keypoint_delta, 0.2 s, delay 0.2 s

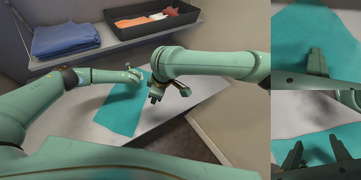R 91 379 224, 3 99 10, -41 10 -91, 56. L 0 545 468, 6 77 64, 98 -18 12, 0. Base. Head 9 56. Camera 564, 0 83 56, 100 0 0

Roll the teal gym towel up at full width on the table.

R500500500 L479501509495501502487502498 B500500500 E500500
